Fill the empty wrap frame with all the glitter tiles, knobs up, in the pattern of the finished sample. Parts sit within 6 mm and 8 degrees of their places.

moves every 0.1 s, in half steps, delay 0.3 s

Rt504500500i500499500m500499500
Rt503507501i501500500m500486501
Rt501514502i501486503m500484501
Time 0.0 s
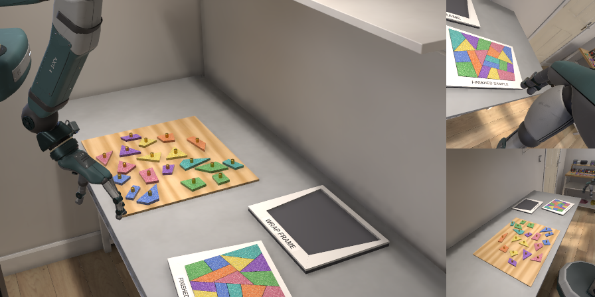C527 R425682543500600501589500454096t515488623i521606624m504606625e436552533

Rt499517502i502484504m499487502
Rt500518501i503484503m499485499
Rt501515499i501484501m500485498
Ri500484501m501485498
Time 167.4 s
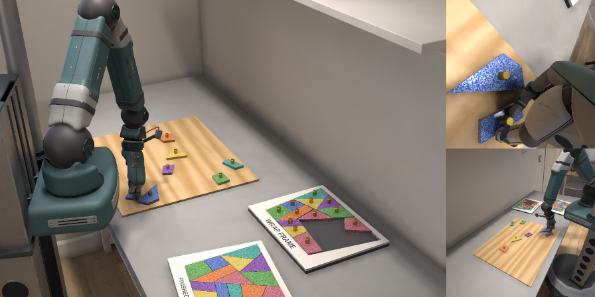C527 R423736645468592524524532408013t518514625i520543618m505540564e421595629

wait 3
Rt501509500i500499499
hold
Rt501508500
Rt500509499i500499499
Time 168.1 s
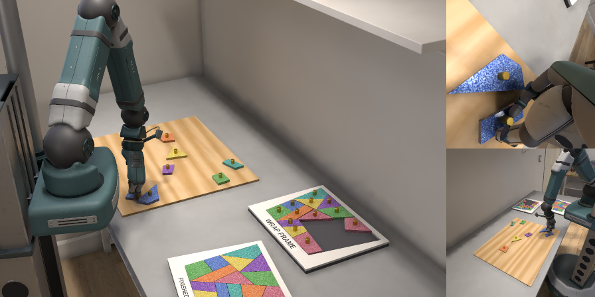C527 R423736645468592524523532408013t518514625i520543618m505540564e421595628

Rt500511498i500498498
Rt501511498i500497498
Rt502510498i500495497
Ri500495497
Rt502508499
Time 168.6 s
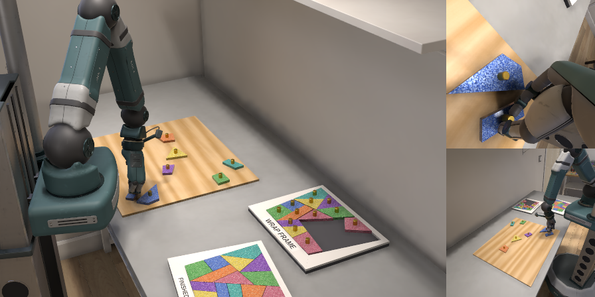C527 R423736645468592524523532408005t519522625i520544618m505540564e420595628

hold
hold
R506488496
R516472491504502501500
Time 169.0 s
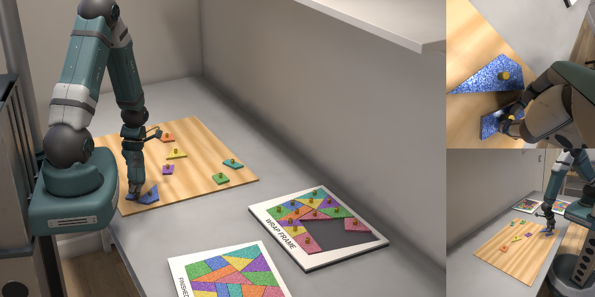C527 R423736645468592524523532408004t520523625i519544617m505540564e420595628

R543452477509506503500
R568442466516508504500
R597452453521512501500
R612470446524512498500
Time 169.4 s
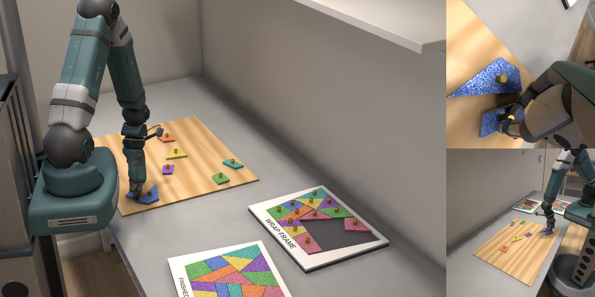C527 R425733644468591525522533408004t521523625i519544617m505540564e421593625

R619488444525510495500
R619500444523508489500
R620504446522504487500
R621504449519500484500
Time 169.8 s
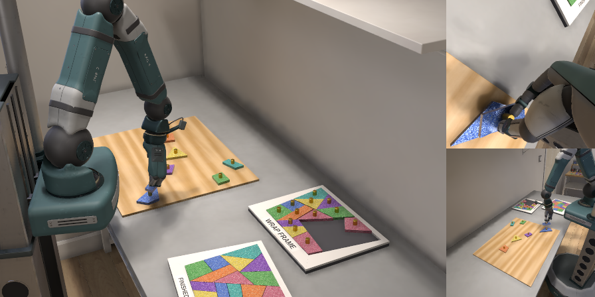C527 R444723635469586540515546413004t521523625i519544617m505540564e429585608

R624504448516494480500
R626504447512490479500
R629502446508486478500
R632502444507484475500
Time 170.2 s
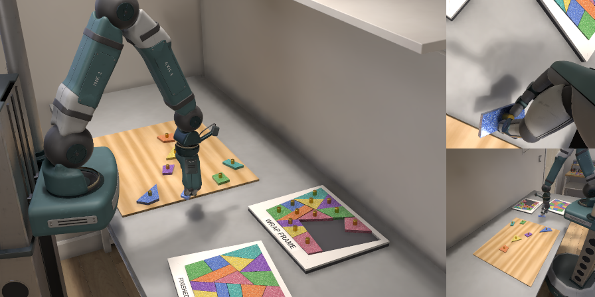C527 R471723623477581554517558420004t521523625i519544617m505540564e439585597

R632502442503480474500
R633500441499476474500
R636500439497472473500
R635498441493472472500
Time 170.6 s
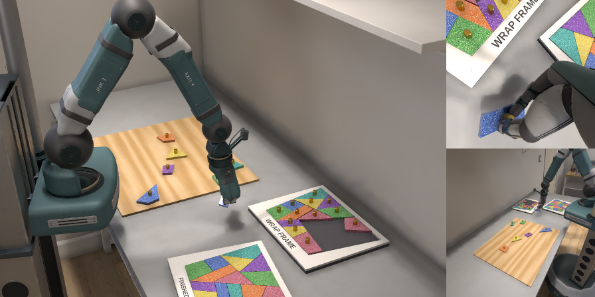C527 R497724612484580558533560427004t521523625i519544617m505540564e449589589

R633498441491470473500
R630502444488470474500
R614516451488472476500
R593530462488476481500
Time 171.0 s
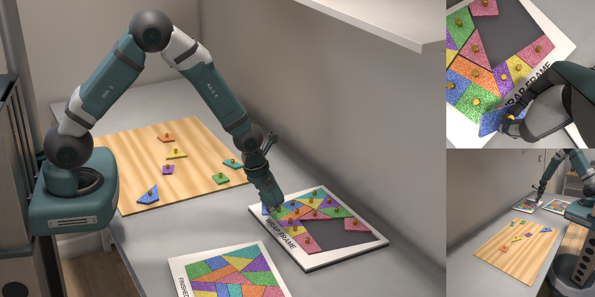C527 R525723600488584553556550434004t521523625i519544617m505540564e459596583

R560532475492486486500
R531526486496492492500
R513516494
hold
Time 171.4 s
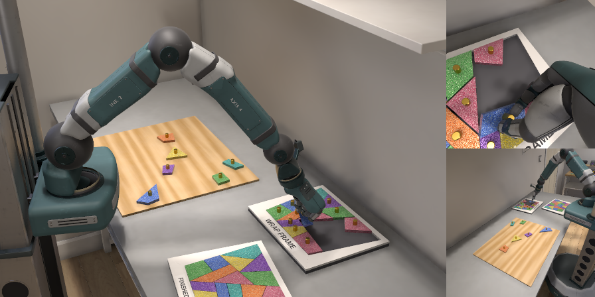C527 R549726590491589544575535444004t521523625i519544617m505540564e469605578

hold
hold
R503500503495490502500t499504500i500497499
R508502507492480505500t499502500i500498499
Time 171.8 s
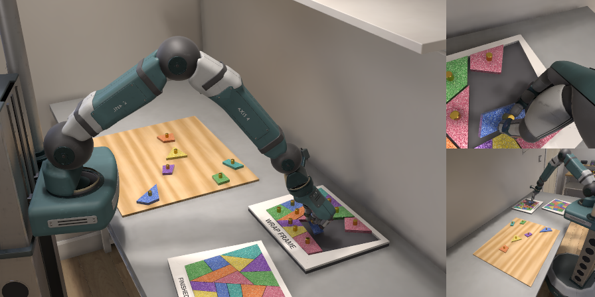C527 R553730588493590542578531446004t521523625i519544617m505540564e472609577

R506506507494484504500
R503510503t501503500
R500512500
R500514500500500500500
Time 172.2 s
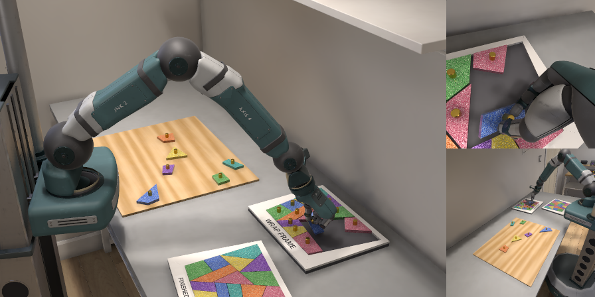C527 R553730588488591539581531451005t520523626i519545618m505540564e473610578

R502512501
R505510504
R504506506
R504506506500498500500
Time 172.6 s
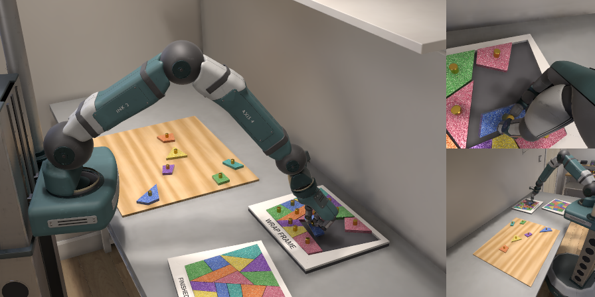C527 R554733589487592537582531453005t521522626i519545618m505540564e474612578

R504506506
R502506505
R503506503
R503506503
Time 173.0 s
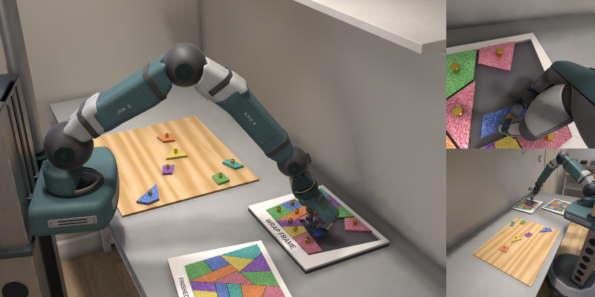C527 R555734590486592537582531453005t521522626i519544618m505540564e475614578

R503504503
hold
hold
hold
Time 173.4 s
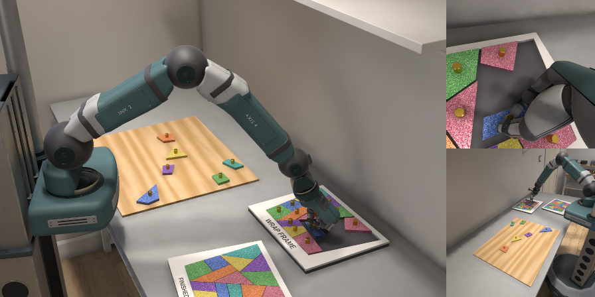C527 R555736591486592537583532453005t521522626i519544618m505540564e476615579

R494498504
R488496510
R484496513503500499500
R485498512
R488502508
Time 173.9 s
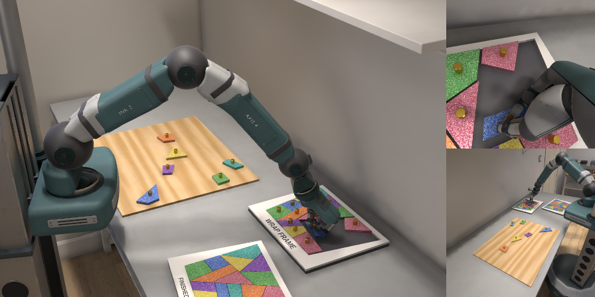C527 R555736591486592537583532453005t521522626i519544617m505540564e476615579

hold
R499502502500502500500
R503502499
hold
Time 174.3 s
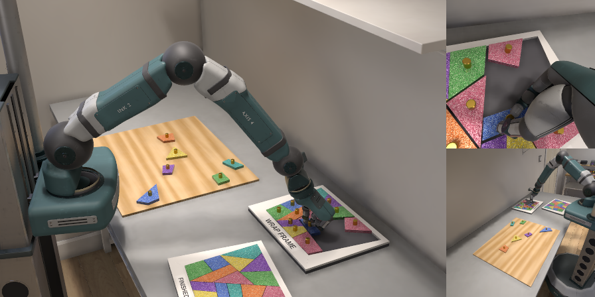C527 R552736594487591538583531454005t521522626i519544617m505540564e475613580

R501500498500500500500
hold
hold
Rt498497500i500499500
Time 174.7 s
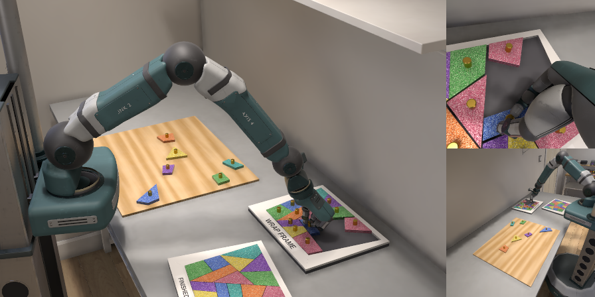C527 R552736594487591538582532453005t521522626i519544617m505540564e475614580

Rt499496500
Rt499495500
Rt500495500
Ri500499500
Rt500497500
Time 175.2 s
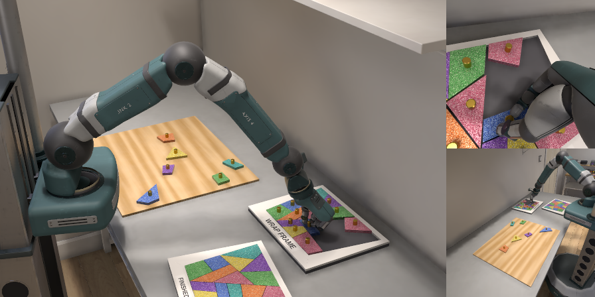C527 R552736593487591538582532453008t520519626i519544618m505540564e475613580

hold
Rt499499500
hold
hold
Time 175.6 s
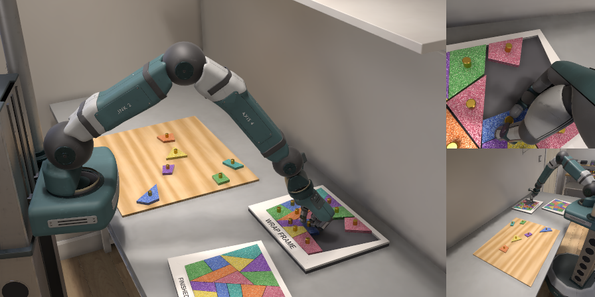C527 R552736593487591538582532453012t520515626i519543618m505540564e475613580

R503488499t499498499
R500476500
R490466503501504503500t499499499
R473466509504510506500
R444478520508522512500t500501500
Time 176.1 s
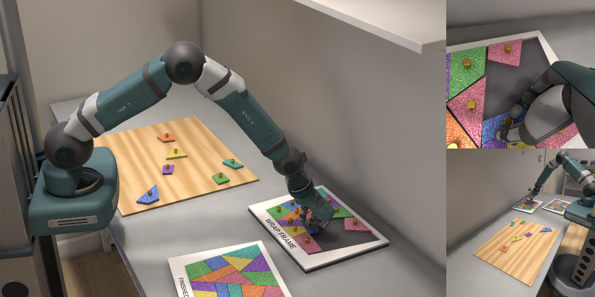C527 R553734593487591538582531453013t519514626i519543618m505540564e475613580

R412494529513532518500
R389502540516540521500t500501500
R376504546514544525500
R371504548512544526500
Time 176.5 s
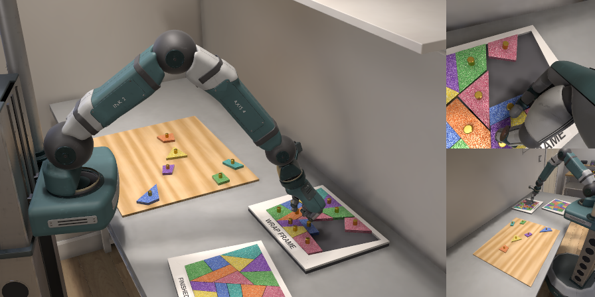C527 R544729596486589544575539446013t518513625i519543618m505540564e470607581

R369502549509544527500
R370502552505542527500
R369500554501538526500
R369500554497536525500
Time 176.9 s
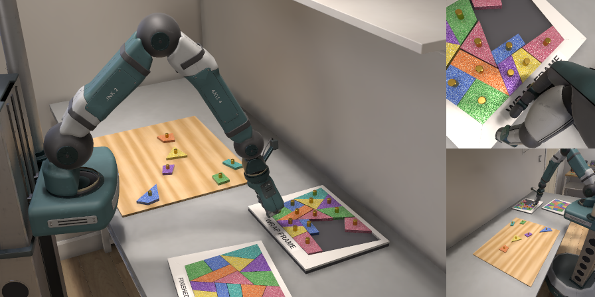C527 R519729606489582556548554431013t518514625i519543618m505540564e462598585

R370498552493532525500
R372498553489528524500
R374498553486524520500
R374496553483520517500
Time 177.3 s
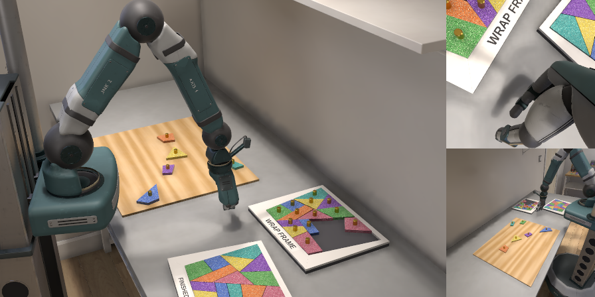C527 R491729617491580560516561422013t518514625i519543618m505540564e452592592

R377496550479514516500
R379496549476510512500
R385496547474506507500
R402502540475502504500
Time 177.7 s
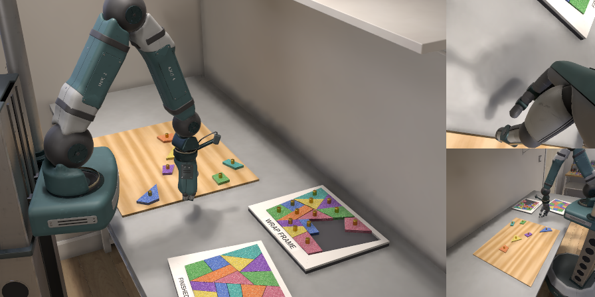C527 R464729628490584553495553415013t518514625i519543618m505540564e441588602

R424510532480498501500
R454516519487498500500
R479516509494498500500
R495512502
